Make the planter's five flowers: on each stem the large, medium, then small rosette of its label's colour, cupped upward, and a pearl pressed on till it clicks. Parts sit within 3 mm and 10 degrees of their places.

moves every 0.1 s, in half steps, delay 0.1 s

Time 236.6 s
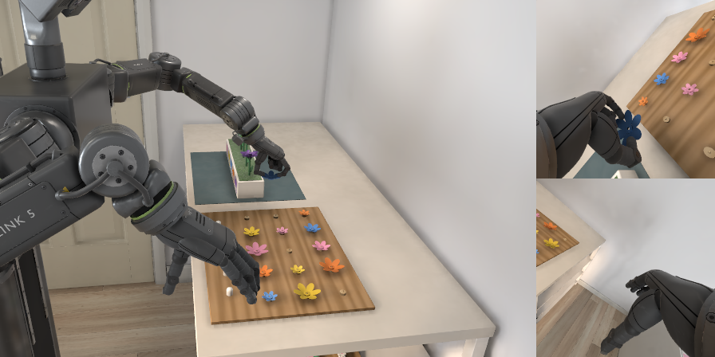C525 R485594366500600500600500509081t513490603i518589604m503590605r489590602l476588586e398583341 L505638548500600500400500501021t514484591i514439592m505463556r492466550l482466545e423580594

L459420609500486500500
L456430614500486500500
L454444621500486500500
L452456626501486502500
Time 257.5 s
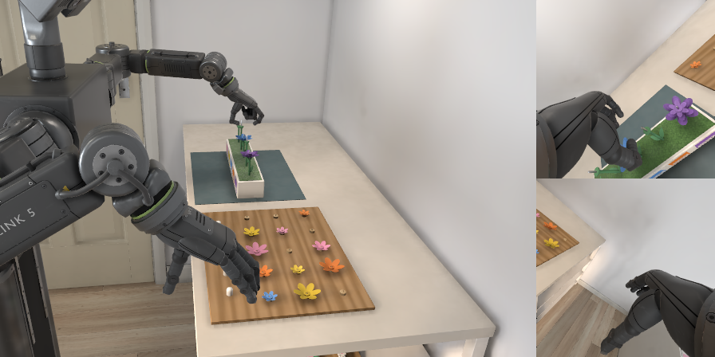C525 R485594366500600500600500509081t513490603i518589604m503590605r489590602l476588586e399583341 L486619591500600501401500484025t513487590i513434592m505464562r492466556l482467550e388576598

L518516354498514501500
L518524354498516501500
L518528354498516501500
L518532354498516501500e594502496
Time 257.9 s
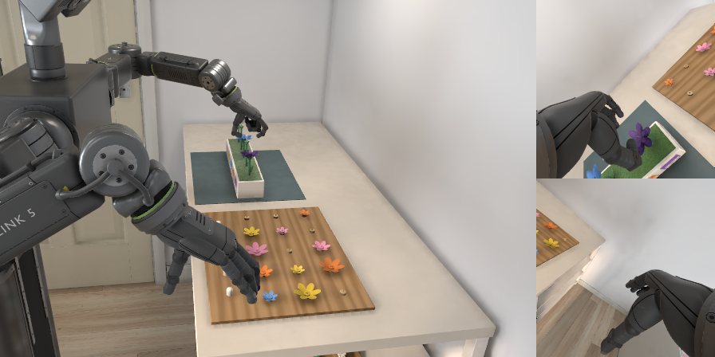C525 R485594366500600500600500509081t513490603i518589604m503590605r489590602l476588586e399583341 L489621567500600501400500491025t513487590i513434592m505464562r492466556l482467550e397576599

L518532354500516500500e604502490
L518534354499516498500e614502482
L518534354499516498500
L518534354499516498500
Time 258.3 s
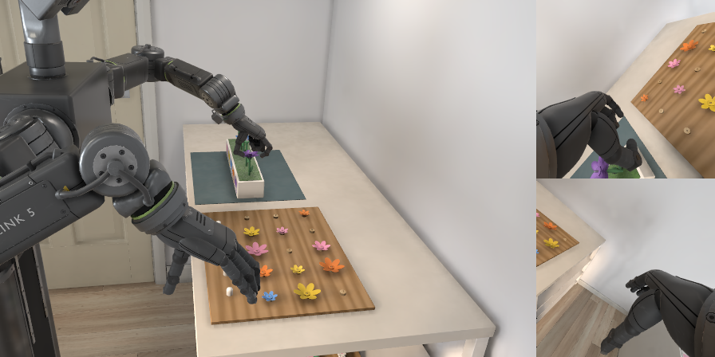C525 R485594366500600500600500509081t513490603i518589604m503590605r489590602l476588586e398582341 L493627544499600501400499500025t513487590i513434592m505464562r492466556l482467550e413576597

L516534355498516501500
L516536355498516501500
L516536355498516501500e626520430
L516534355499516498500e624522416
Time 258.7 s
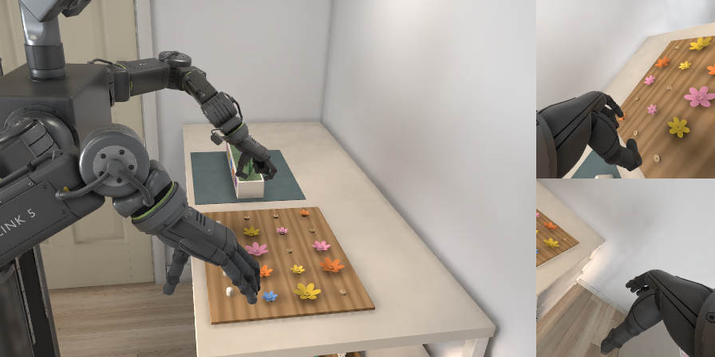C525 R485594366500600500600500509081t513490603i518589604m503590605r489590602l476588586e399583341 L496633521499600501400499509025t513487590i513434592m505464562r492466556l482467550e433579590

L518534354499516498500e617524408
L519534356499516498500e607530398
L519534356497516499500e596534391
L517534357498514501500e590518385
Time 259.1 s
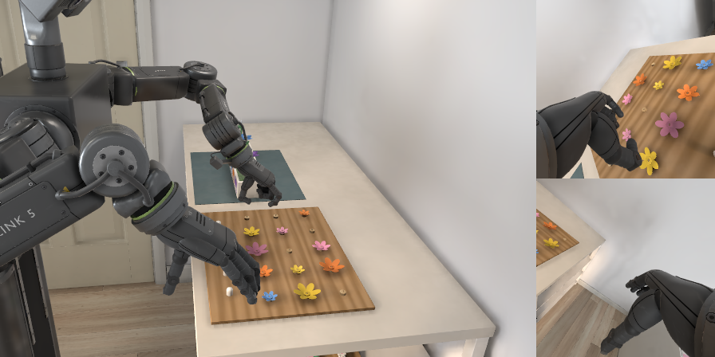C525 R485594366500600500600500509081t513490603i518589604m503590605r489590602l476588586e398583341 L499638497500600501402499517025t513487590i513434592m505464562r492466556l482467550e452582576

L517534357497514499500e583506377
L517534357499514498500e573506372
L518534359499514498500e560516370
L517534363e546528373
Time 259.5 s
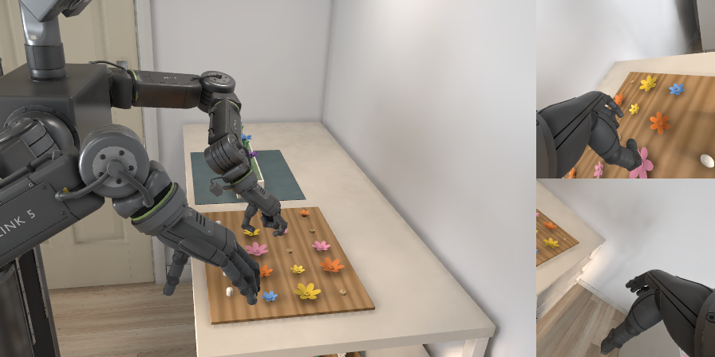C525 R485594366500600500600500509081t513490603i518589604m503590605r489590602l476588586e398583341 L502644474500600501403499525025t513487590i513434592m505464562r492466556l482467550e466585557

L516536372498508501500e534534375
L515536387497506499500e522534389
L512534410e513528407
L508530436
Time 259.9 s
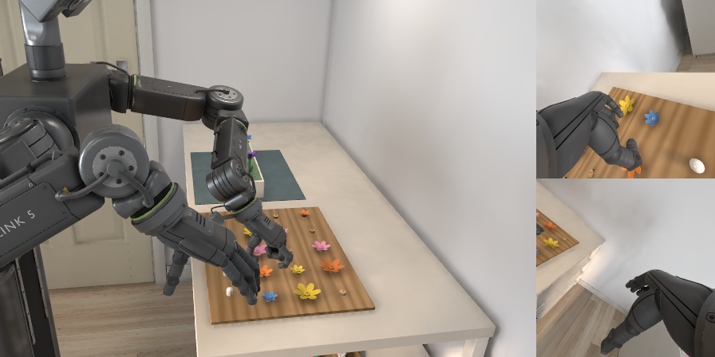C525 R485594366500600500600500509081t513490603i518589604m503590605r489590602l476588586e398583341 L504650454499600501404499529025t513487590i513434592m505464562r492466556l482467550e472589537

L506522460
L504514480
L501506491
L499502498500500500500
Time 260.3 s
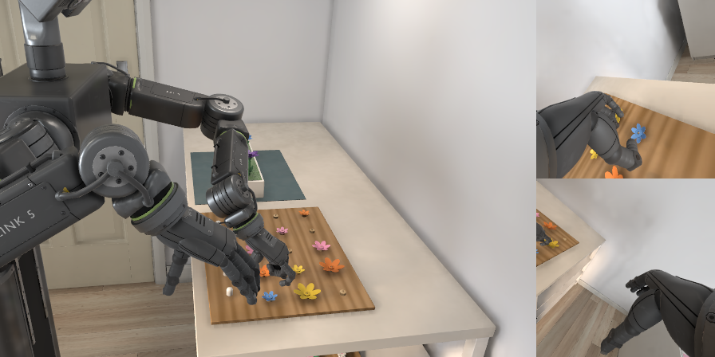C525 R485594366500600500600500509081t513490603i518589604m503590605r489590602l476588586e398583341 L506654446500600500405500530025t513487590i513434592m505464562r492466556l482467550e473592528

hold
hold
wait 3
L497498505
hold
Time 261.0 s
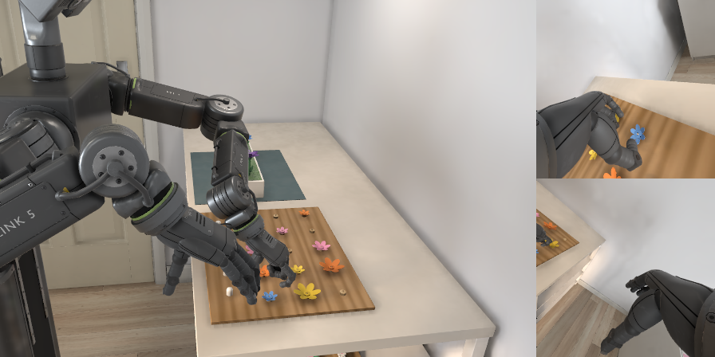C525 R485594366500600500600500509081t513490603i518589604m503590605r489590602l476588586e398583341 L506654446500600500405500530025t513487590i513434592m505464562r492466556l482467550e473593527

hold
L499498504
hold
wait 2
L499512503t500497500i500502500
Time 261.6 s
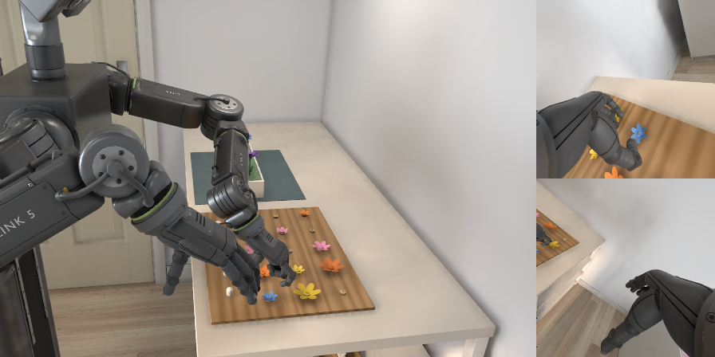C525 R485594366500600500600500509081t513490603i518589604m503590605r489590602l476588586e398583341 L506654447500600500405500530025t513487590i513434592m505464562r492466556l482467550e473592528

L499526503i501503499m500500499r500500499l500500499
L499540503t500499500i500502500m500499500r499500500l500501500
L499544503t500501500i500501500m500499500l501500500
L499538503t500498499i500503499m500500499r500500498l500500499
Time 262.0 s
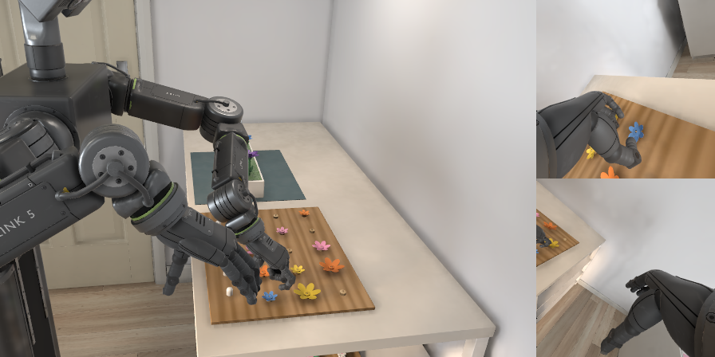C525 R485594366500600500600500509081t513490603i518589604m503590605r489590602l476588586e398583341 L506657447499600500405499530022t513485590i514437591m505463562r492466555l482467550e473594527

L499528503t500498500i500502500m500501500r501500500l500499500
L499516503i500502500
Li500500501m500500501r500500501l500500501
hold
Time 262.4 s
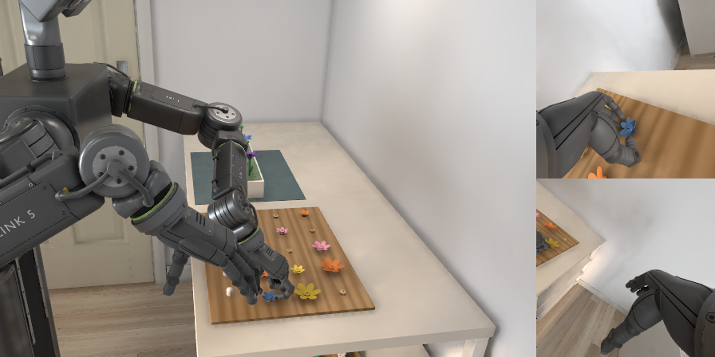C525 R485594366500600500600500509081t513490603i518589604m503590605r489590602l476588586e398583341 L506663447500600500405499530020t513483590i514439591m505464562r492466555l482467550e472598527

hold
hold
Lt501495500i501505500
hold
L498498501i501505500
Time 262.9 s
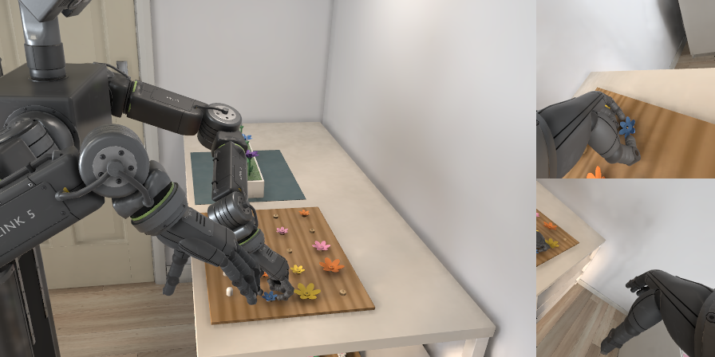C525 R485594366500600500600500509081t513490603i518589604m503590605r489590602l476588586e398583341 L506663447500600500405500530016t514481590i514441592m505463563r492466555l482467550e472598527

Li500505500
Lt500499500
Lt500502500i500501499
Lt500499499i501503498m500500498r500500499l500500499
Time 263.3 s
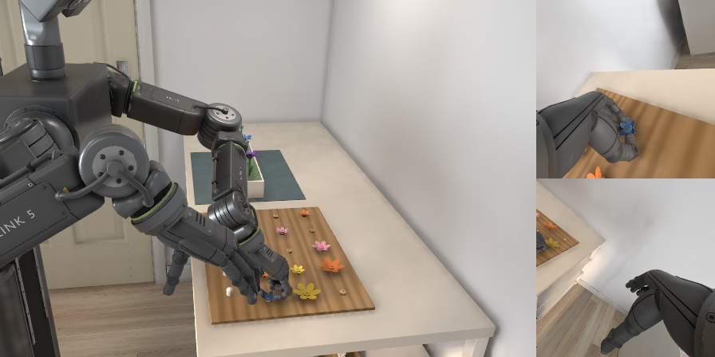C525 R485594366500600500600500509081t513490603i518589604m503590605r489590602l476588586e398583341 L506663447500600500405500530012t514479591i514446592m505463563r492466555l482467550e472598527

Lm500500497r500500497l501500498
Lt500497499i500504499
L496494501i500504499m500500497r500500498l501500498
L499490503r500500498l500500498
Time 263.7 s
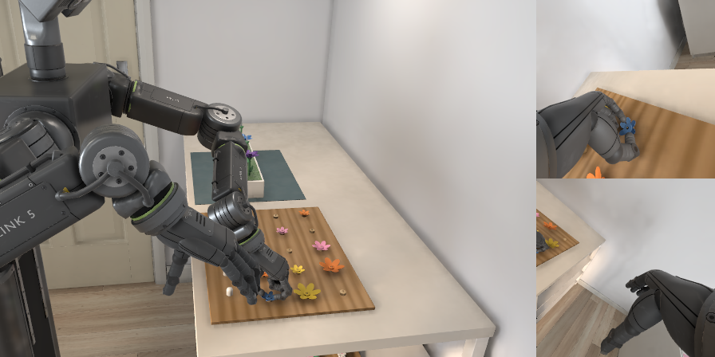C525 R485594366500600500600500509081t513490603i518589604m503590605r489590602l476588586e398583341 L506663447500600500405500530011t514478590i515446591m505463560r492466553l483467548e472598527

L499486503t500497499m500500497r500500498l500500498
L499478509i501505499e504482507
L495466516
L493452536m500500499r500499499l500499499
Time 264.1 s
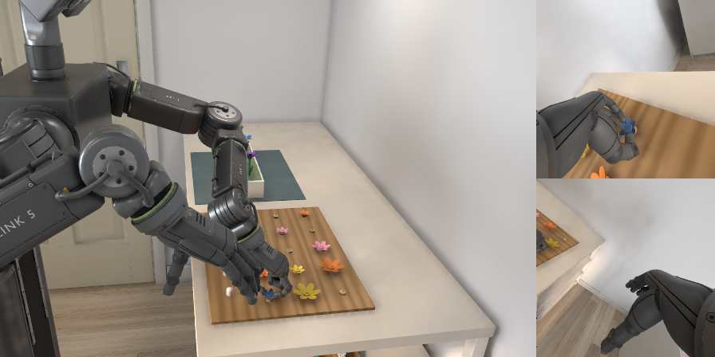C525 R485594366500600500600500509081t513490603i518589604m503590605r489590602l476588586e398583341 L506661447500600500405500530010t514478591i515446592m505463556r492466551l482467546e472597527

L488442559500498500500
L486438585
L482442609500494500500e483458607
L480448627500492500500e473458615
